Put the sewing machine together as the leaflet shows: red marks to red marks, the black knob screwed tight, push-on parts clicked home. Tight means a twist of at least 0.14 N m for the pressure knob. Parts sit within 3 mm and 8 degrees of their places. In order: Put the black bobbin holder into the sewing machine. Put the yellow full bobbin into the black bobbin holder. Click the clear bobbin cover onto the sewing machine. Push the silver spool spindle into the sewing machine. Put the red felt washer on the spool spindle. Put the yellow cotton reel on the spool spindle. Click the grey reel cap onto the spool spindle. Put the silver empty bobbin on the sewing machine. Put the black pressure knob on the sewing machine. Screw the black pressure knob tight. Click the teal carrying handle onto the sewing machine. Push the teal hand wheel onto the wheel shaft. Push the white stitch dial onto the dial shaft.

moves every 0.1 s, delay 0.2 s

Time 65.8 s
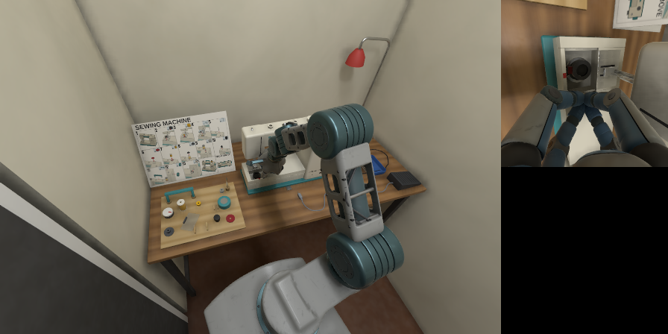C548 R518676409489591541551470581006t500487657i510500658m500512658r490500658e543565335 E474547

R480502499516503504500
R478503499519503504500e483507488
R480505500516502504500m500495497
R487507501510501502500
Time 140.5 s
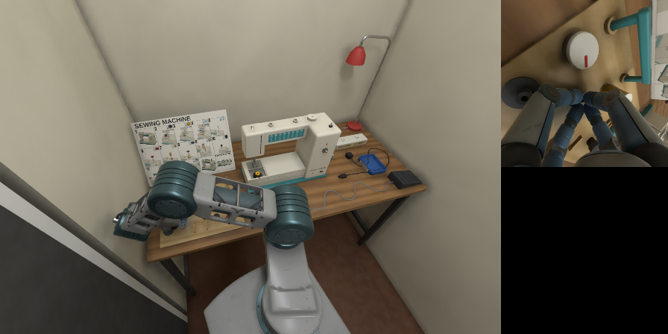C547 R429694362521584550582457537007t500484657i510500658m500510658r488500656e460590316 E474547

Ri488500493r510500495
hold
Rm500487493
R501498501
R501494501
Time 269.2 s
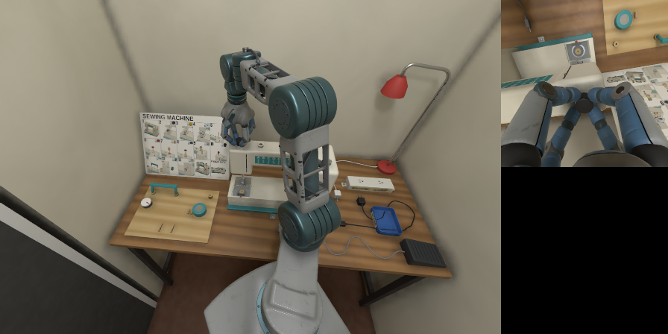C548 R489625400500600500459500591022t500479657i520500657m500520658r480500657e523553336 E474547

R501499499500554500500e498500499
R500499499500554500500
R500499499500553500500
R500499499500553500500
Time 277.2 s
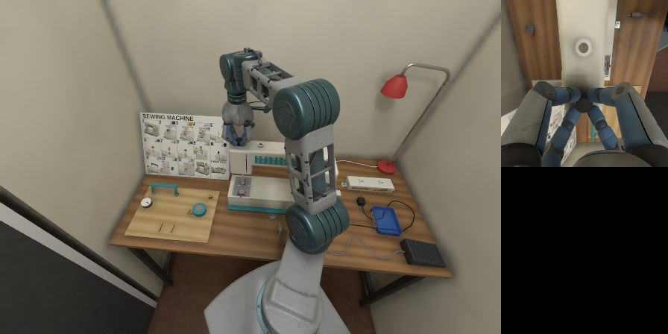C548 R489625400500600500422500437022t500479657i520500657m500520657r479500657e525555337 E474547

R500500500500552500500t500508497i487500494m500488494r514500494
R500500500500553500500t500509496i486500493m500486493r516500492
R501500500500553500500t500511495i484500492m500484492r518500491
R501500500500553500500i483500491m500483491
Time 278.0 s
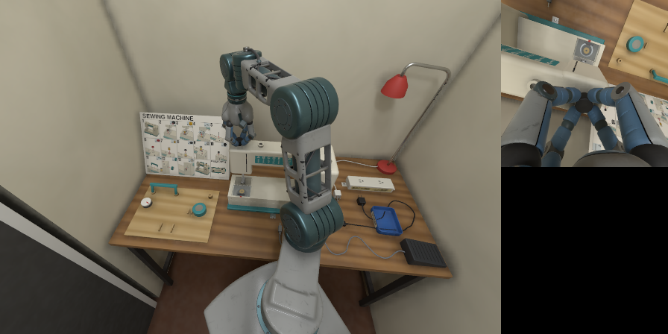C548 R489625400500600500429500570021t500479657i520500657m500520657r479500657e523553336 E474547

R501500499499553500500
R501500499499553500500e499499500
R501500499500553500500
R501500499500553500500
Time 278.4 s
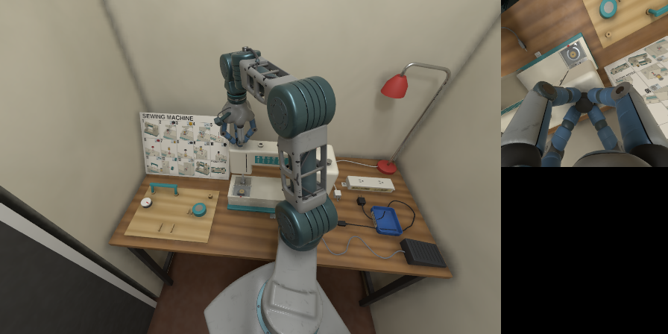C548 R489625400500600500489500599021t500479657i520500657m500520657r479500657e522553336 E474547

R501500499499553500500
R501500498499553500500
R501500498500553500500
R500500498500553500500
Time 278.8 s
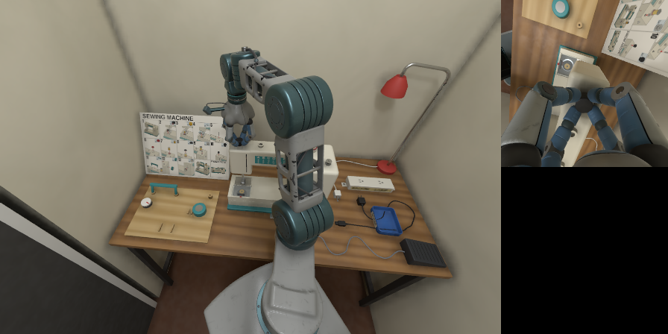C548 R489625400500600500562500578021t500479657i520500657m500520657r480500657e521552335 E474547

R500500499500554500500e497499498
R500500499500550500500
R500500499500532500500
R500500500500513500500
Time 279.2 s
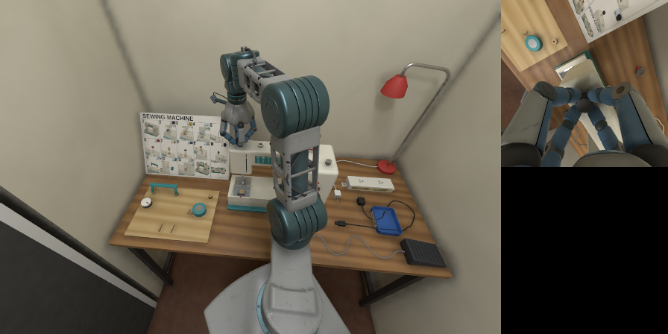C548 R489625400500600500600500505021t500480657i521500657m500520657r480500657e518551334 E474547

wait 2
Rt500507497i486500494m500487494r513500494
Rt500503499i495500498m500495498r504500498
Rt500499500i501500500m500501500r499500500
Rt500497500i503500500m500503500r497500500
Rt500495500i505500500m500505500r495500500
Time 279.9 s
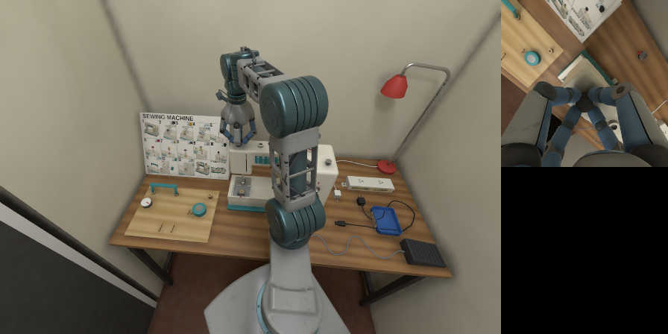C548 R489625400500600500600500495022t500479657i521500658m500520657r480500657e518551334 E474547

Rt500490500i509500500m500510500r489500500
Rt500493500m500508500r492500500
Ri504500500m500505500
hold
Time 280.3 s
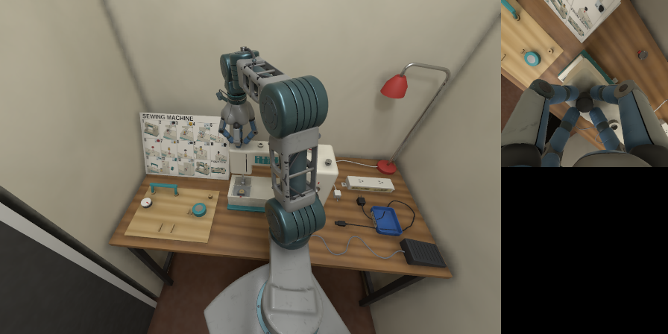C548 R489625400500600500600500494038t500471657i528500658m500528657r472500657e518551334 E474547

hold
R500487500t500500501
R497475500501500500500t500497501i503500500m500502500r497500500
R481473501506497502500
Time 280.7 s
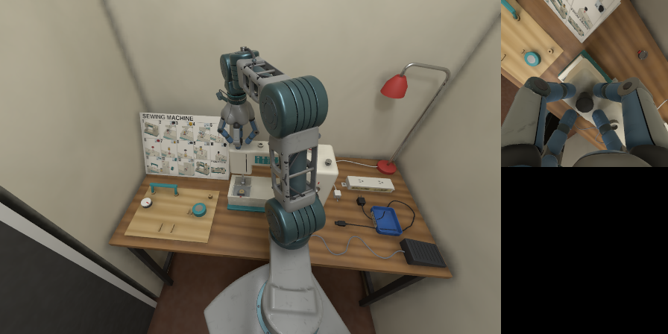C548 R489625400500600500600500493043t500469657i531500658m500531657r469500657e518551334 E474547

R463480503512494505500t500498500m500502500
R449491504519491509500
R443501504523490512500
R441510502525488514500
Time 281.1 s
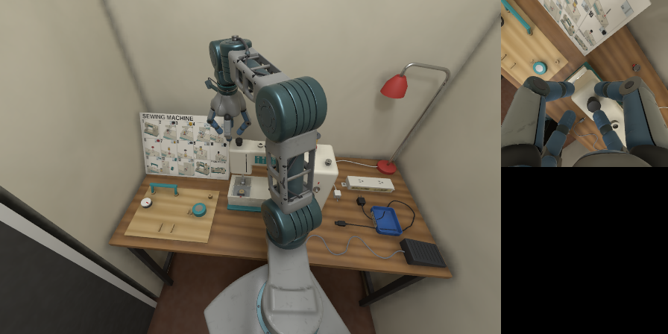C548 R479615401494599512600506500047t500467658i534500658m500533657r467500657e516550330 E474547

R439516500526487515500
R440521499523486514500
R441525498519486511500
R442531497513486507500
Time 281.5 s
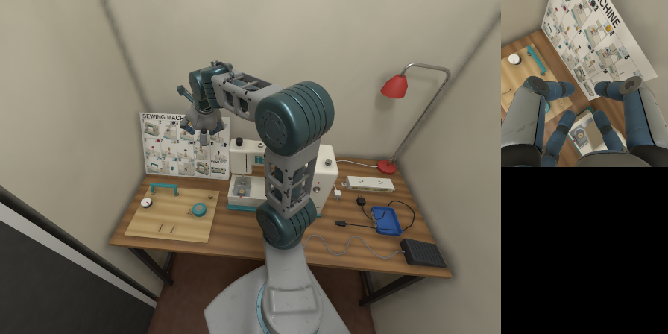C547 R453619403471586543595521522048t500467658i534500658m500533657r466500657e516549321 E474547

R444536495508486503500e468507521
R447540495503486498500e461511526
R451543495499487493500
R455546495492488486500
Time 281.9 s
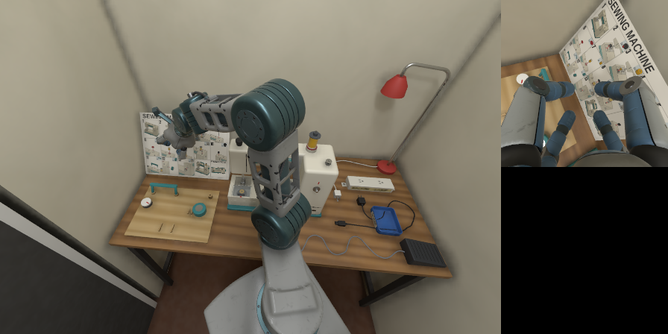C547 R428632402456576548587522544048t500467658i534500658m500533657r466500657e507550326 E474547

R459547495486489481500
R466546496482490478500
R472545496481491477500
R478549497482493478500
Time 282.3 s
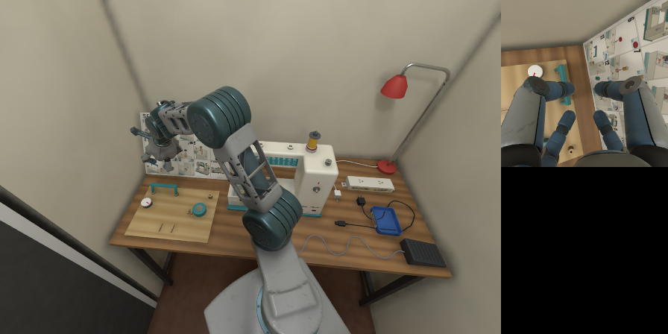C548 R410652400468590529582511556048t500467658i534500658m500533657r466500657e484559338 E474547

R481552498485494481500
R488546498490496487500
R494534498495497493500
R498518500498499497500
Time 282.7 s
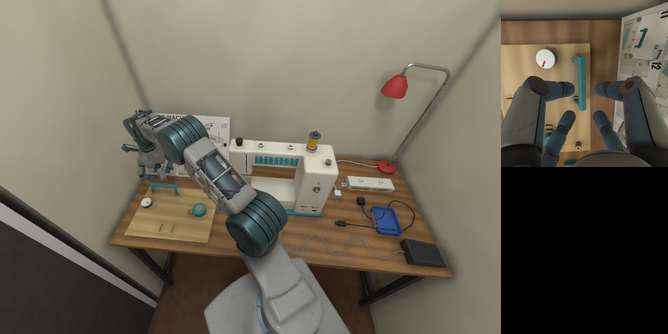C548 R402673397496600503578501563048t500467658i534500658m500533657r466500657e459583349 E474547

hold
hold
hold
R500509500
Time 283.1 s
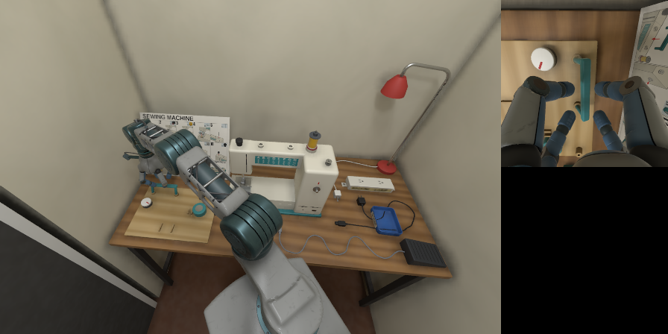C548 R401680397500600500577500564048t500467658i534500658m500533657r466500657e453595351 E474547

R500518500
R500521500
R500516500t500501500i499500500
R500510497t500504498i493500497m500494498r506500498
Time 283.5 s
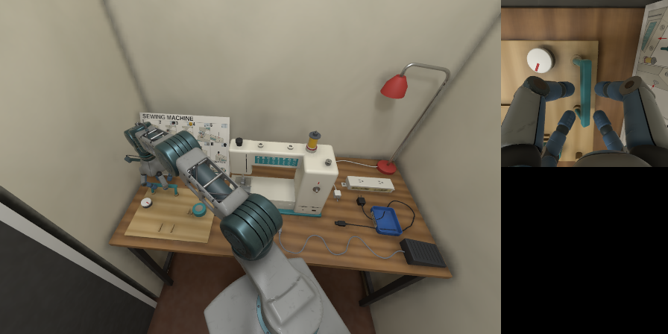C548 R401685397500600500577500564048t500467658i534500658m500533657r466500657e452597352 E474547

R499504495t500503500i497500500m500497500r503500500
R499500494t500504499i493500498m500494498r507500498
R500500493t500508498i488500496m500488496r512500496
R500500493t500499501i501500501m500501501r499500501
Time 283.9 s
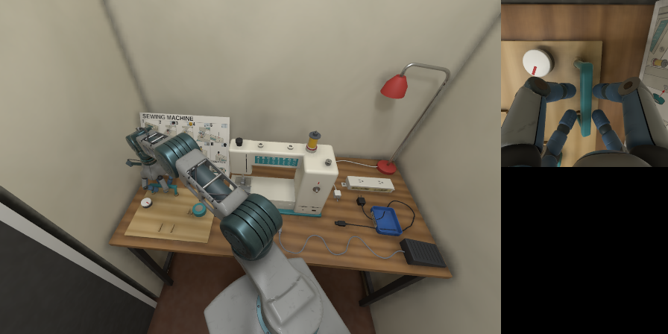C548 R401689396500600500577500564041t500470657i530500657m500530657r470500657e451598352 E474547

R500500494
R500499496m500507503r493500503
Rm500503501r497500501
hold
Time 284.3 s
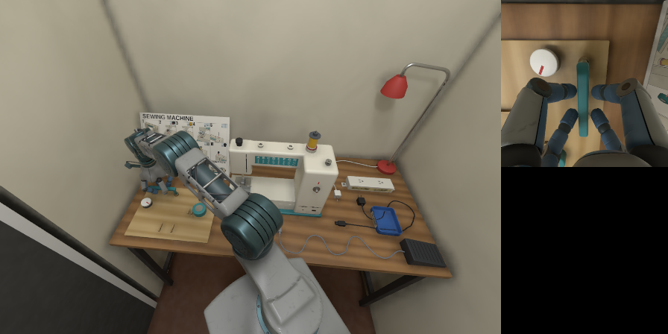C548 R401688393500600500577500564041t500470658i529500657m500529657r470500657e452595350 E474547

hold
R499501500t500503499i496500499m500497499r504500499
R499501499t500507498i491500497m500492497r509500497
Rt500506500i495500500m500495500r505500500
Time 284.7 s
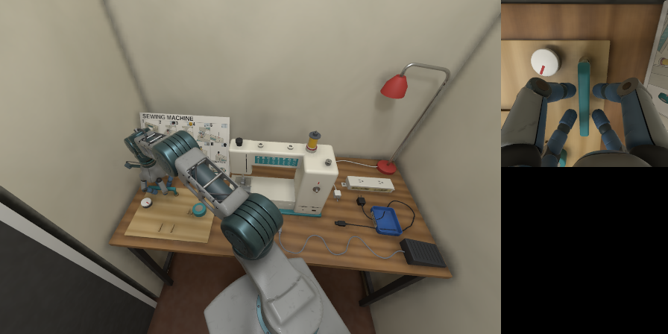C548 R401688393500600500577500564042t500469658i530500658m500530657r470500658e452595350 E474547

Ri497500501r503500501
Rt500503501i498500502m500499502r502500502
Rt500505500i496500501m500497501r504500501
Rt500506500i499500500m500496500r505500500
